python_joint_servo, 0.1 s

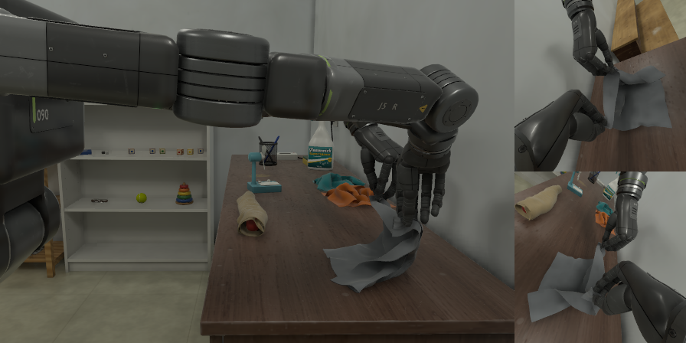R joints 87 3 -84 27 114 -65 -59, 654 -16 910, 0 0 -100, 27 96 0, 0, tips 16 39 124, 22 54 126, 4 53 125, -12 48 121, -27 50 109. L joints 79 25 -68 55 89 -62 -37, 656 134 911, 5 2 -100, -53 85 0, 0, tips 9 -42 124, 18 -48 125, 3 -49 126, -12 -47 122, -28 -49 109. Torso joints 278. Base. Camera 377 -670 1108, 4 98 -18, 100 -4 1
right.servo_j([1.522, 0.058, -1.474, 0.467, 1.985, -1.138, -1.030])
right.gripper.move(0.000)
right.move_thumb(0.016, 0.039, 0.124)
right.move_index(0.022, 0.054, 0.126)
right.move_middle(0.004, 0.053, 0.125)
right.move_ring(-0.012, 0.048, 0.121)
right.move_little(-0.027, 0.050, 0.109)
left.servo_j([1.373, 0.432, -1.184, 0.955, 1.546, -1.085, -0.638])
left.gripper.move(0.000)
left.move_thumb(0.009, -0.042, 0.124)
left.move_index(0.018, -0.048, 0.125)
left.move_middle(0.003, -0.049, 0.126)
left.move_ring(-0.012, -0.047, 0.122)
left.move_little(-0.028, -0.049, 0.109)
torso.move(0.278)
base.move(0.000, 0.000, 0.000)

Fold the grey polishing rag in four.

right.servo_j([1.557, 0.121, -1.469, 0.578, 1.972, -1.154, -0.962])
right.move_thumb(0.017, 0.058, 0.117)
right.move_index(0.020, 0.042, 0.121)
right.move_middle(0.005, 0.049, 0.123)
right.move_little(-0.028, 0.050, 0.109)
left.servo_j([1.407, 0.438, -1.179, 0.997, 1.537, -1.121, -0.583])
left.move_thumb(0.017, -0.062, 0.116)
left.move_index(0.019, -0.036, 0.120)
left.move_middle(0.004, -0.041, 0.123)
left.move_ring(-0.012, -0.048, 0.122)
left.move_little(-0.028, -0.050, 0.109)
